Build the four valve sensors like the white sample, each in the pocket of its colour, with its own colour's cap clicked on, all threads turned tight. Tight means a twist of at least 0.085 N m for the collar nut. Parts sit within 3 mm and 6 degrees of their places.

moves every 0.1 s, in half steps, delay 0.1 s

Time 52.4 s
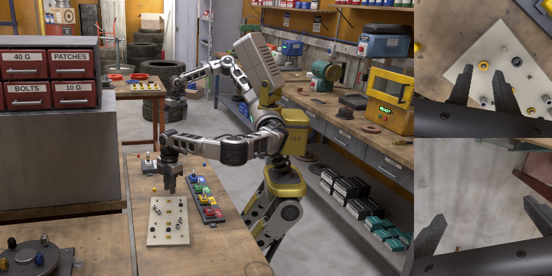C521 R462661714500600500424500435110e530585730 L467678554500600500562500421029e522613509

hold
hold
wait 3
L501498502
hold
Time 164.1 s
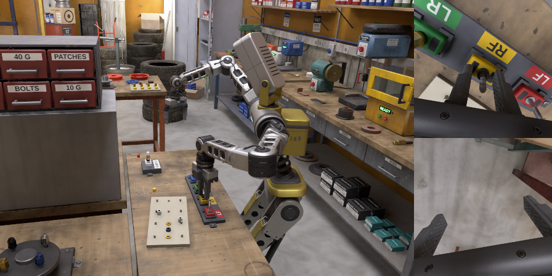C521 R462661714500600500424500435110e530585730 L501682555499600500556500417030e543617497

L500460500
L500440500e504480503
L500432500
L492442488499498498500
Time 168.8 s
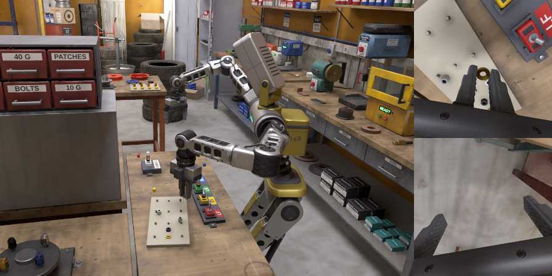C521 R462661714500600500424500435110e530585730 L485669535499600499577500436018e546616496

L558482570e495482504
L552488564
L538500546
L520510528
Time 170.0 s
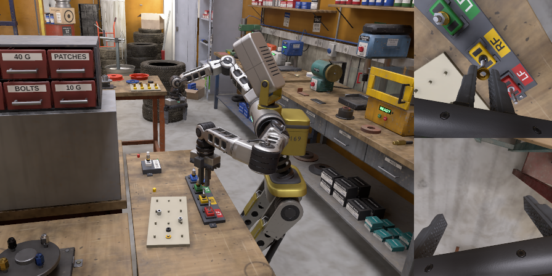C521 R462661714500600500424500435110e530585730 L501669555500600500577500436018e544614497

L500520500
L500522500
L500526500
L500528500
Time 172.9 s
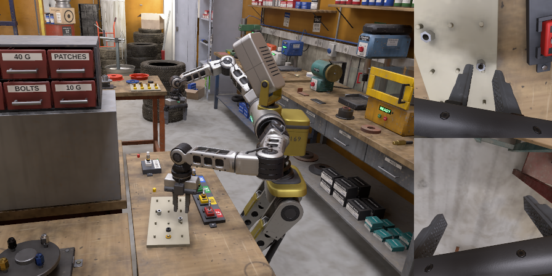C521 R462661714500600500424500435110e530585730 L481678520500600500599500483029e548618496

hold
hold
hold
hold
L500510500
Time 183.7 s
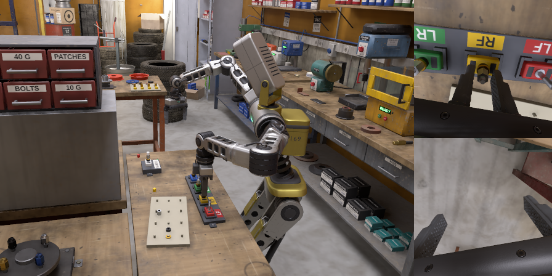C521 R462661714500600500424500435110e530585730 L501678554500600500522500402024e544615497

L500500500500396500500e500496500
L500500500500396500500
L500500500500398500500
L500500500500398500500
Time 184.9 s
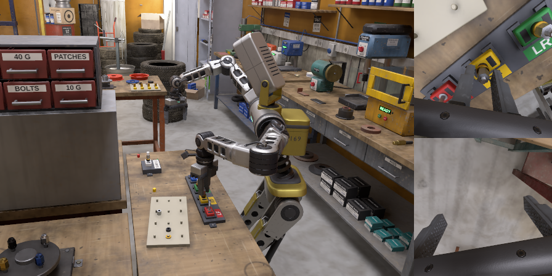C521 R462661714500600500424500435110e530585730 L501678554500600500554500584024e544615497

L500500500500398500500
L500500500500398500500e502496499
L500500500500398500500
L500500500500398500500
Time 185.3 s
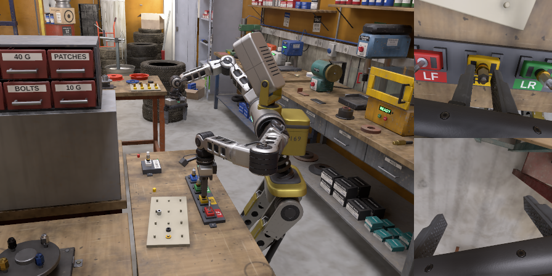C521 R462661714500600500424500435110e530585730 L501678554500600500488500599024e544615497

L500500500499398498500
L500500500499398498500
L500500500500398500500e499494503
L500500500500404500500
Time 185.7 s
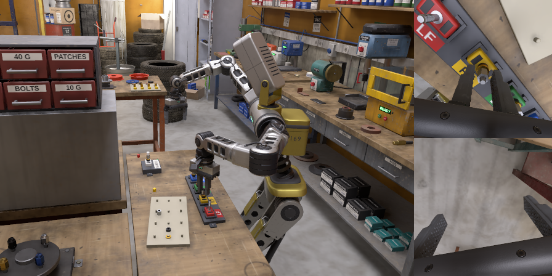C521 R462661714500600500424500435110e530585730 L501678554500600500416500554024e544615497

L500500500500440500500
hold
hold
L500500500500500500476
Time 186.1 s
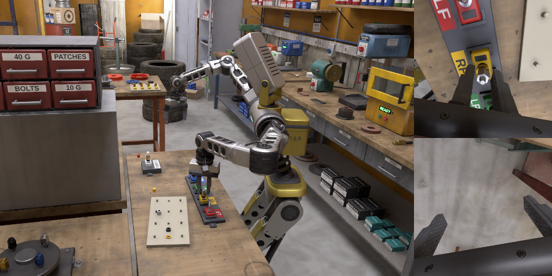C521 R462661714500600500424500435110e530585730 L500678554500600500402500521024e544615497

hold
hold
hold
L500500500500504500500
L500500500500516500500
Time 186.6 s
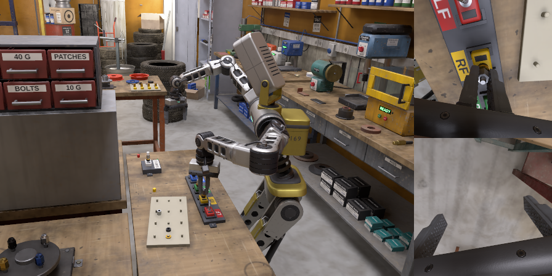C521 R462661714500600500424500435110e530585730 L500678554500600500402500521013e544615497

L500502500500534500500
L500502500500564500500
L500502500500590500500
L500502500500600500500
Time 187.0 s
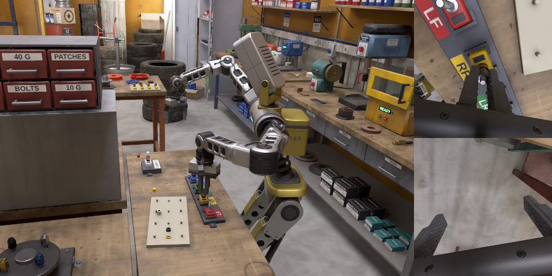C521 R462661714500600500424500435110e530585730 L501678554500600500408500540013e544615497

L500502500500602500500e500496500
L500502500500604500500
L500500500500604500500
L500500500500602500500
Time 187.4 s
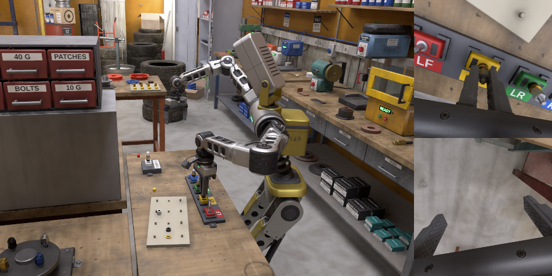C521 R462661715500600500424500435110e530585730 L500678554500600500470500596013e544615497

L500502500500602500500e498494501
L500500500500602500500
L500500500500602500500
L500500500500604500500
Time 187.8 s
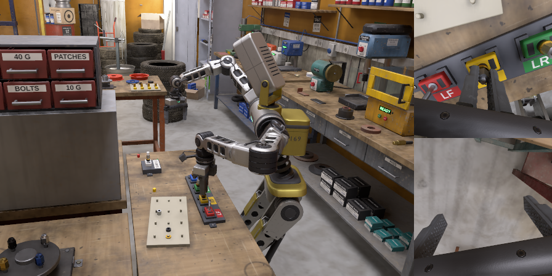C521 R462661714500600500424500435110e530585730 L501678554500600500546500589013e543614497

L500500500500604500500
L500500500502602499500e502498499
L500500500502602499500
L500500500501602502500
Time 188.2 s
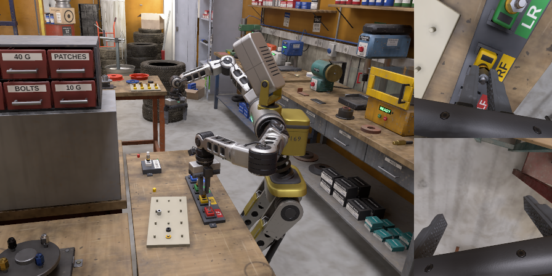C521 R462661714500600500424500435110e530585730 L501678554501600500595500530013e543615497

L500500500501602502500
L499500498500604500500e502494499
L499500498500604500500
L500500500500602500500
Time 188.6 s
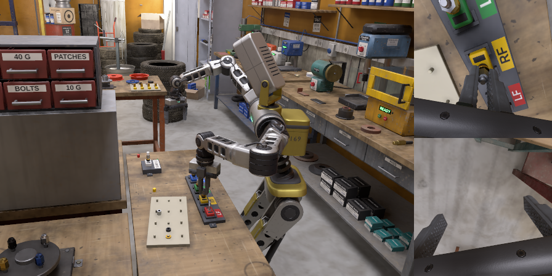C521 R462661714500600500424500435110e530585730 L501678554500600500589500454013e544615497

L500500500500602500500
L498500501500602500500
L498500501500602500500
L500500500500604500500e500498500
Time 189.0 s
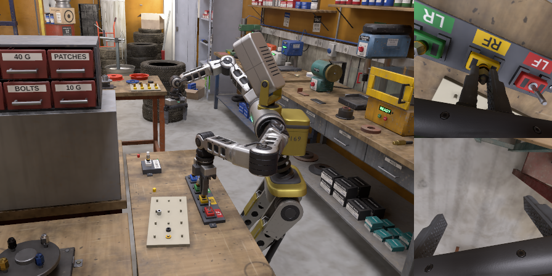C521 R462661714500600500424500435110e530585730 L501678554500600500530500405013e544615497

L500500500501604502500
L500500500501602502500
L500500500500594500500
L500500500500560500500e497494504
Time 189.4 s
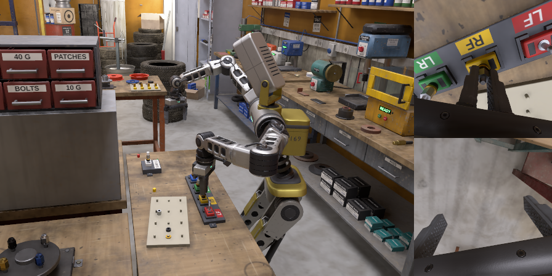C521 R462661714500600500424500435110e530585730 L501678554499600500454500411013e544616497

hold
hold
L500500500500500500500
hold
L500500500500500500511
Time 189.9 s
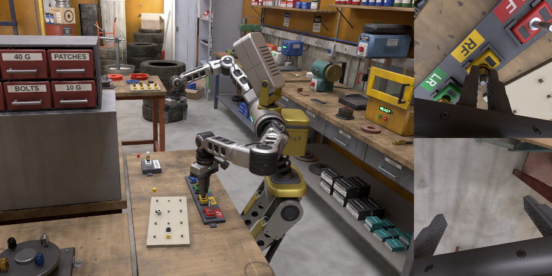C521 R462661714500600500424500435110e530585730 L501678554500600500432500426013e544615497

hold
hold
hold
L500500500500492500500
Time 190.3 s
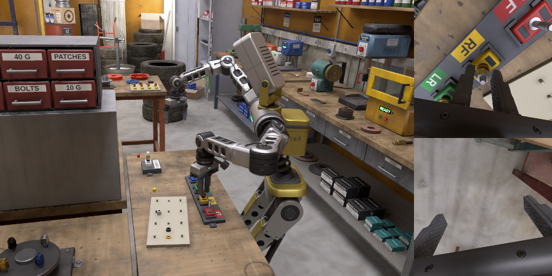C521 R462661714500600500424500435110e530585730 L500678554500600500432500426024e544615497

L500500500500456500500
L500500500500416500500
L500500500500398500500
L500500500500394500500
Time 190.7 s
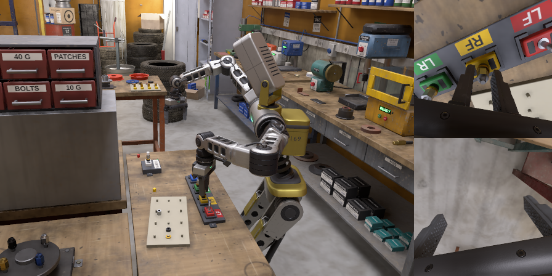C521 R462661714500600500424500435110e530585730 L500678554500600500469500405024e544615497

L500500500500394500500e500496500
L500500500500394500500
L500500500500394500500
L500500500500396500500
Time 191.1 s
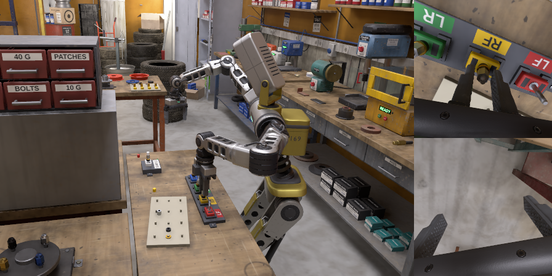C521 R462661714500600500424500435110e530585730 L501678554500600500548500412024e544615497

L500500500500396500500e500494500
L500500500500394500500
L500500500500394500500
L500500500500394500500
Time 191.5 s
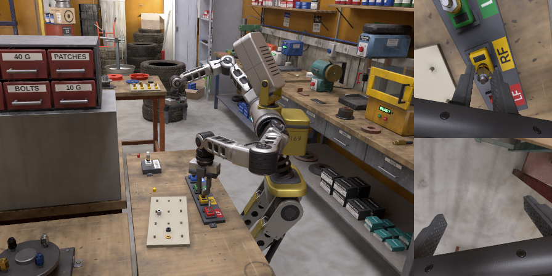C521 R462661714500600500424500435110e530585730 L501678554500600499596500473024e544615497

L500500500500394500500
L500500500500394500500e502494499
L500500500500396500500
L500500500500396500500
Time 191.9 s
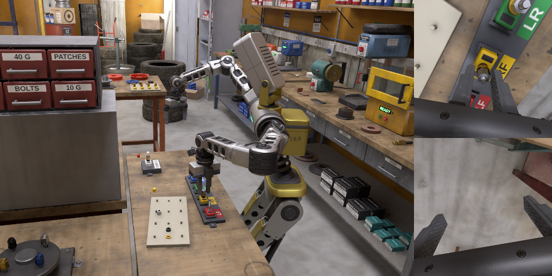C521 R462661714500600500424500435110e530585730 L501678554500600499590500543024e544615497

L500500500500394500500
L500500500500394500500
L500500500500394500500e502496499
L500500500500394500500
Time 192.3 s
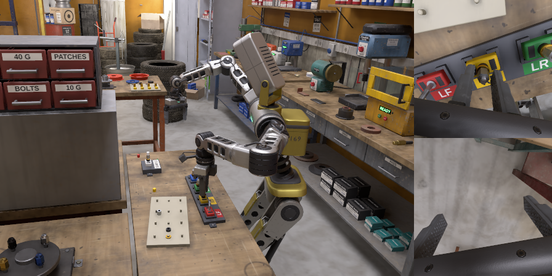C521 R462661714500600500424500435110e530585730 L501678554500600500532500595024e544615497

L500500500500396500500
L500500500500396500500
L500500500500394500500e502498499
L500500500500394500500
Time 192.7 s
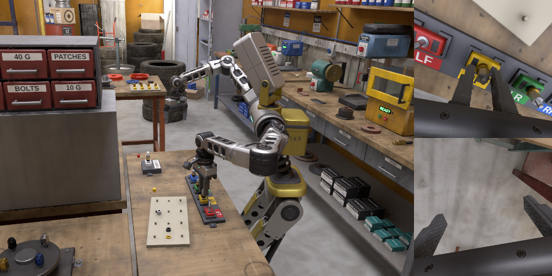C521 R462661714500600500424500435110e530585730 L500678554500600500454500589024e544615497

L500500500499394498500
L500500500499402498500
L500500500500440500500e502496499
L500500500500480500500
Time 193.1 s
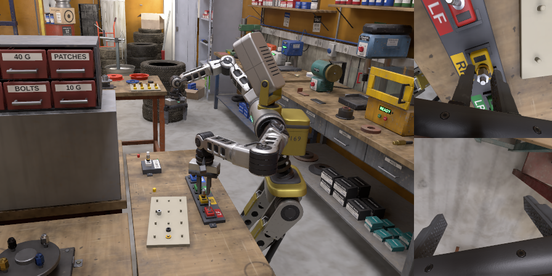C521 R462661714500600500424500435110e530585730 L500678554500600500403500525024e544615497

hold
L500500500500500500476
hold
hold
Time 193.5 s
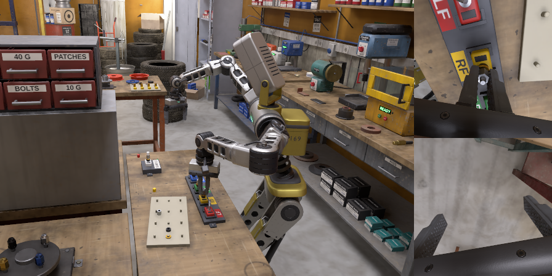C521 R462661714500600500424500435110e530585730 L501678554500600500402500521013e544615497

hold
L500500500500502500500
L500500500500516500500
L500502500500536500500
L500502500500564500500
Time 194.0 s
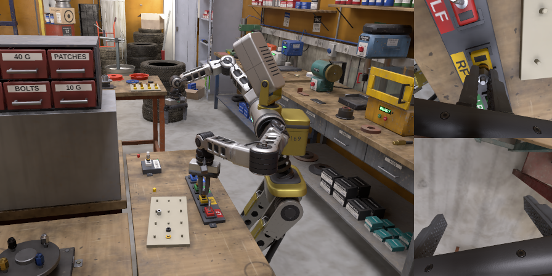C521 R462661714500600500424500435110e530585730 L501678554500600500404500526013e544615497

L500502500500590500500
L500502500500600500500e500498500
L500502500500602500500
L500502500500604500500
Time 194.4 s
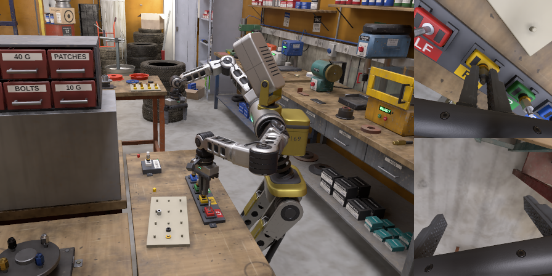C521 R462661715500600500424500435110e530585730 L500678554500600500444500583013e544615497

L500502500502604499500
L500502500502602499500e500496500
L500502500500602500500
L500502500500602500500
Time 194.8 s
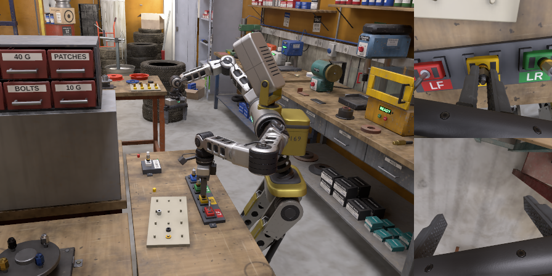C521 R462661714500600500424500435110e530585730 L500678554501600500510500600013e544615497

L502500499500602500500
L502500499502602499500
L500500500502604499500e502496499
L500500500500604500500
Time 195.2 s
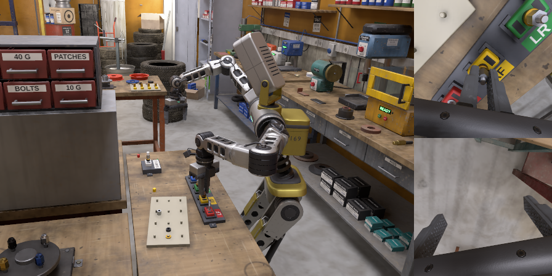C521 R462661714500600500424500435110e530585730 L501678554501600500583500556013e544615497

L500500500500602500500
L500500500500602500500
L500500500500602500500
L500500500500602500500e502496499
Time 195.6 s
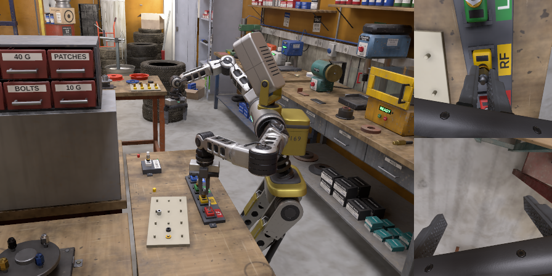C521 R462661714500600500424500435110e530585730 L501678554500600499600500491013e543615497

L500500500502602499500
L500500500500604500500
L500500500500604500500
L500500500500602500500e500496500
